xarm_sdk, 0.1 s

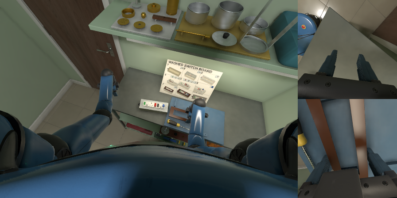R 410 -311 869, -2 2 -100, 95 -30 -3, 92. L 585 288 942, 0 0 -100, 99 15 0, 50. Base. Camera 94 2 1752, 47 1 -88, 2 -100 0
right.set_servo_cartesian([409.8, -311.3, 868.9, -178.3, -0.5, 72.3])
right.set_gripper_position(828)
left.set_servo_cartesian([584.8, 288.2, 942.1, 180.0, 0.0, 98.4])
left.set_gripper_position(453)
base.move(0.0, 0.0, 0.0)

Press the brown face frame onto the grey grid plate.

right.set_servo_cartesian([411.0, -311.7, 888.4, -178.6, -0.6, 72.3])
right.set_gripper_position(732)
left.set_servo_cartesian([585.2, 287.9, 942.0, 180.0, 0.0, 98.4])
base.move(0.1, 0.0, 0.0)
